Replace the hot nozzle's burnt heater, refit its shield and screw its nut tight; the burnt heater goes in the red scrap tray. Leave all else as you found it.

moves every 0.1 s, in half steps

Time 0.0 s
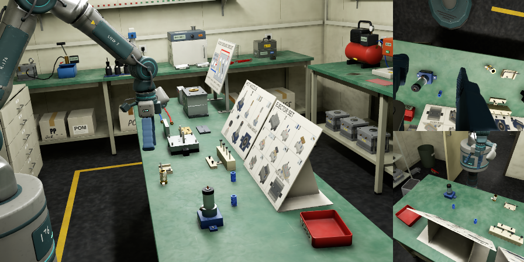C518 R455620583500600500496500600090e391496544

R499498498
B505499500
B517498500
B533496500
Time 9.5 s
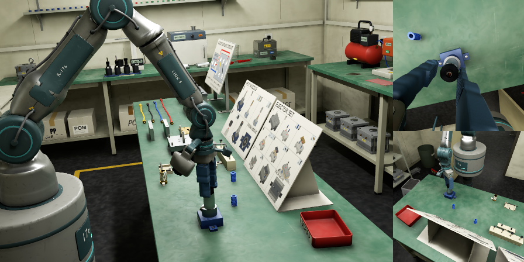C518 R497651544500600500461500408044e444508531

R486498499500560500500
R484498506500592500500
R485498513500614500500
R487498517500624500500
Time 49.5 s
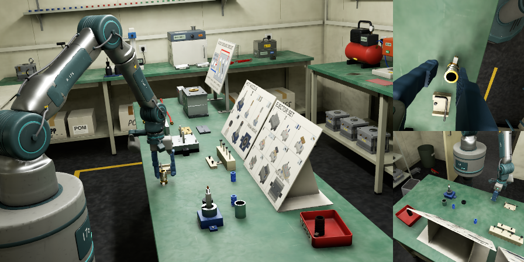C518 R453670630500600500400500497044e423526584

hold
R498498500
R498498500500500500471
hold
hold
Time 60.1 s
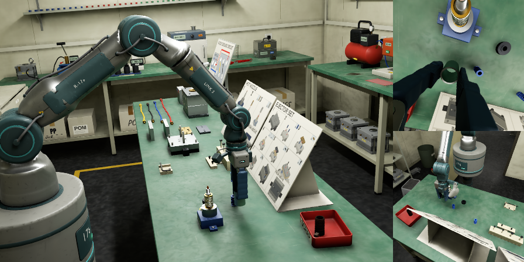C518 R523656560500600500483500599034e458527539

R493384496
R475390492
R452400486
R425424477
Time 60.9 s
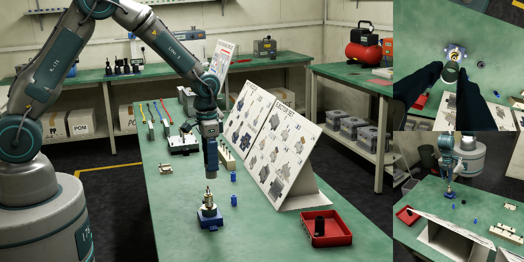C518 R501632553500600501483500599034e435502532

R473548491
R491554496
R496546499
R496530499
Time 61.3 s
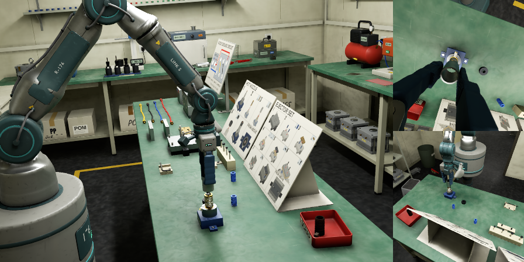C518 R499642553499600500483500599034e439505533

R496518499
hold
hold
hold
R499502498
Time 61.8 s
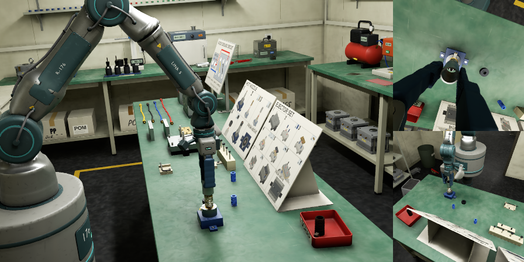C518 R499644553500600500483500599034e440506534

R499508498
R499510498
R500508498
hold
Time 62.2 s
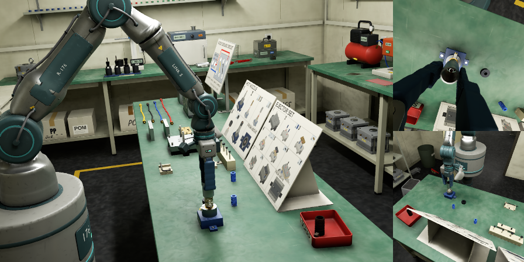C518 R499646553500600500483500599034e442507534

R498500500
hold
hold
hold
R499510498
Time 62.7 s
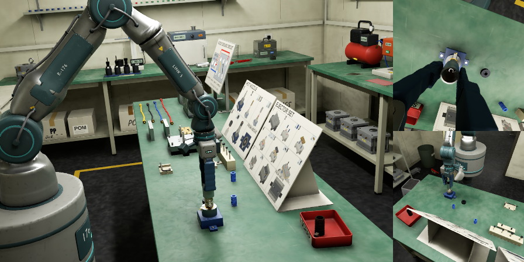C518 R499647553500600500483500599034e442508534

R499524498
R499536498
R498536500
R496528499
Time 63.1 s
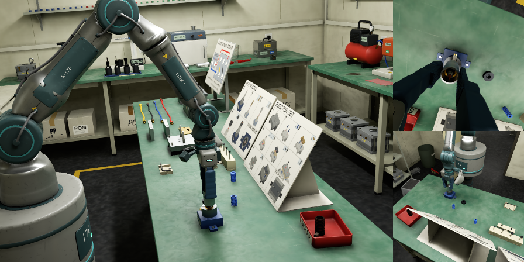C518 R499654553500600500483500599034e446511535

R496518499
R499506498
R499500498
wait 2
R499500498500500500514
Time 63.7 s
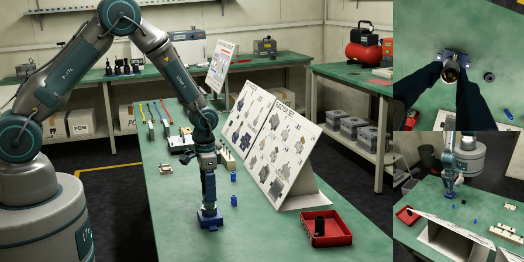C518 R499656553500600500483500599034e447513536

hold
hold
hold
R498490501
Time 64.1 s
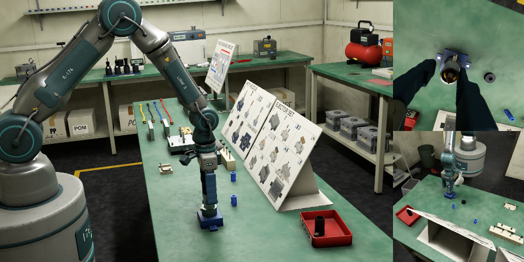C518 R499656553500600500483500599048e447513536

R497478503
R497456503
R498432501
R499418506
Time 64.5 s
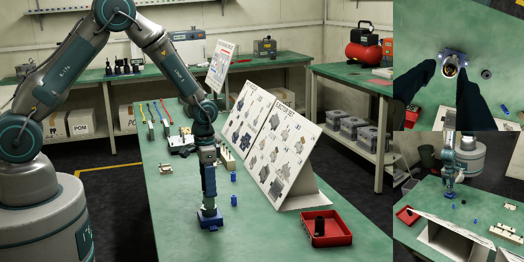C518 R499649554500600500483500599048e443509535

R498422516
R496446540502500500497
R495474571506500501500
R496500600508500502500
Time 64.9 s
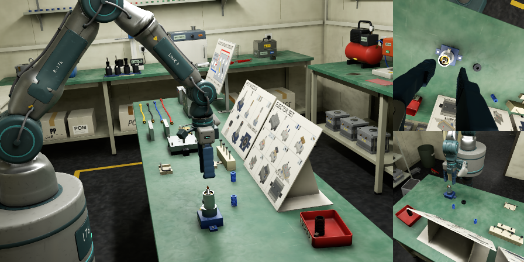C518 R498637561500600502483498599048e437504537

R495518618510500502500
R494538614510500500500
R493562595510500500500
R495580563
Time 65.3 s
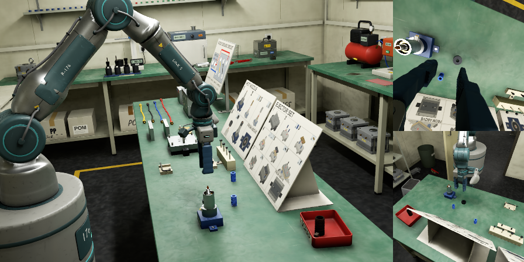C518 R498645584498600507484493598045e440511548

R498590533
R499582512504500499500
R498568501
R499548498
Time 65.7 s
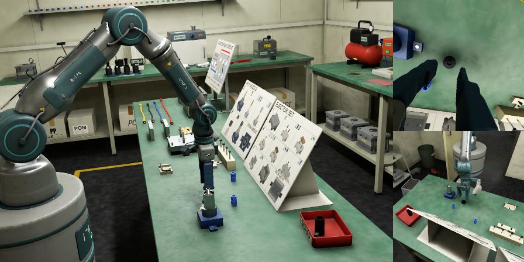C518 R498662589498600509483491598045e447522554

R499530498
R499516498
hold
hold
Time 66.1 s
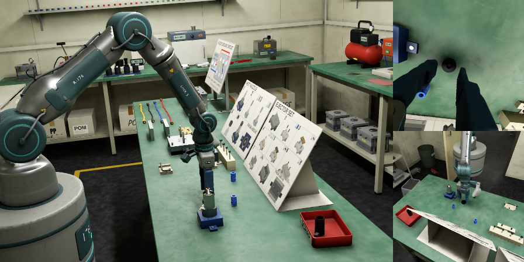C518 R498667589498600510483490598045e449525555

hold
R497510497
R497524497
R497536495
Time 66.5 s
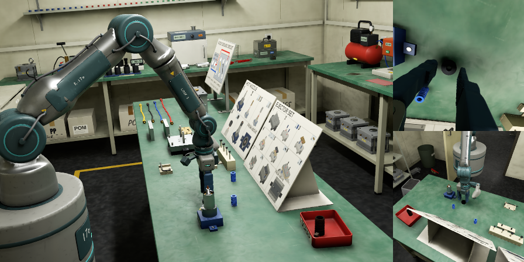C518 R497670588498600510483490598045e450526555

R499534496
R497528495
R497516495
R497508495
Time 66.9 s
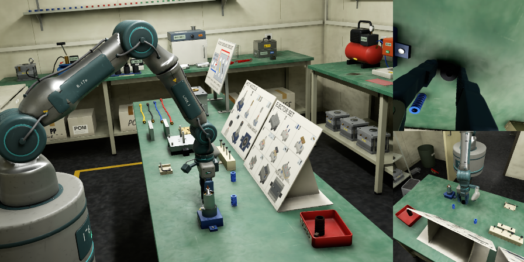C518 R497675588498600510483490598045e453531556

R499500496
hold
R499496498500500500475
hold
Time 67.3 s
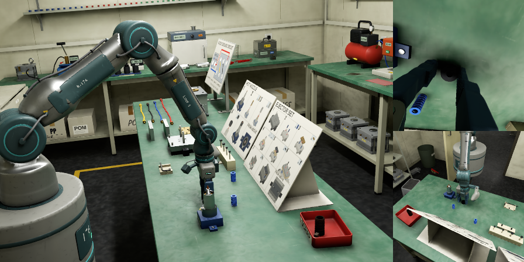C518 R497676588498600510483490598039e453531556

hold
hold
hold
hold
R498484500
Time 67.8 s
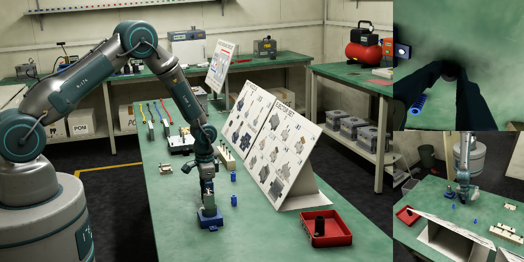C518 R497676588498600509483490598035e453531556

R498464500
R498434500
R499408498
R499390496
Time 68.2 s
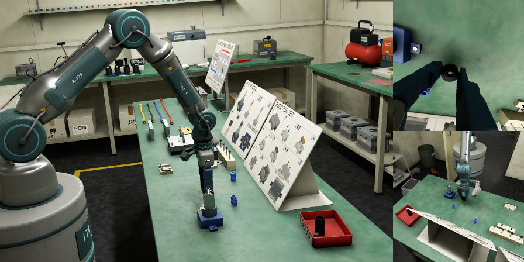C518 R497662588499600510483490598035e448523554

R498386493500492502500
R499392479500466502500
R499406463500436500500
R498432448500412500500
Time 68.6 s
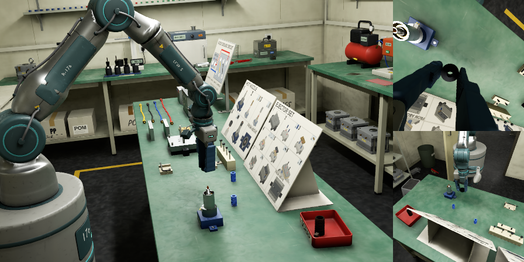C518 R497641583496600509455490589035e440511547

R496458439500400502500
R496478435500394502500
R497488435500392502500
R497492435500392500500
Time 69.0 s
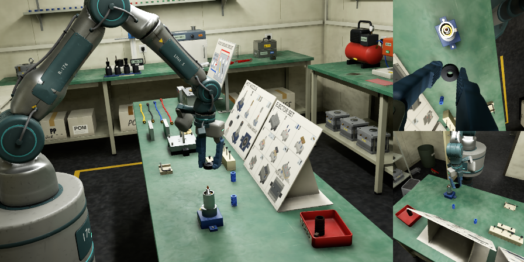C518 R497637570491599504407490535035e439507541

R497492435500392500500
R497490435500392500500
R499490436498392500500
R499492436498392500500
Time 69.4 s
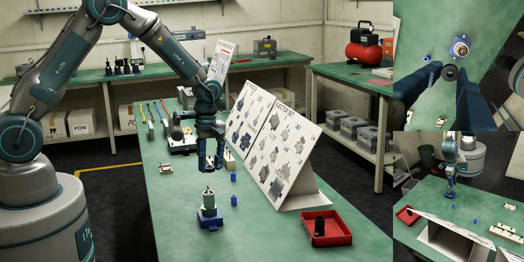C518 R497636558491600497408490461035e439505537

R499494436500392500500
R499498438500396500500
R499506444500404500500
R499520463498434500500
